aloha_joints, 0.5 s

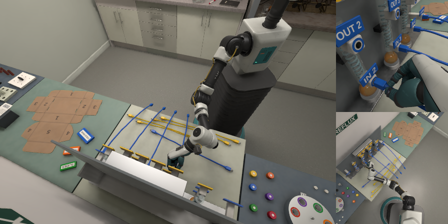R joints 28 32 79 -16 -77 116, 554 -594 924, 64 -21 -74, -32 -95 0, 0, tips 16 44 123, 16 58 125, 7 44 67, -10 41 59, -21 41 54. Torso joints 313. Base. Camera 729 -622 1679, -57 6 -82, 15 99 -4
[0.494, 0.565, 1.382, -0.281, -1.346, 2.023, 0.00, 0.016, 0.044, 0.123, 0.016, 0.058, 0.125, 0.007, 0.044, 0.067, -0.010, 0.041, 0.059, -0.021, 0.041, 0.054, 0.313, 0.000, 0.000, 0.000]

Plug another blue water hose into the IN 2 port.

[0.557, 0.536, 1.302, -0.308, -1.321, 1.999, 0.00, 0.017, 0.055, 0.119, 0.018, 0.046, 0.120, 0.007, 0.044, 0.064, -0.010, 0.042, 0.056, -0.021, 0.041, 0.051, 0.313, -0.001, 0.000, -0.002]
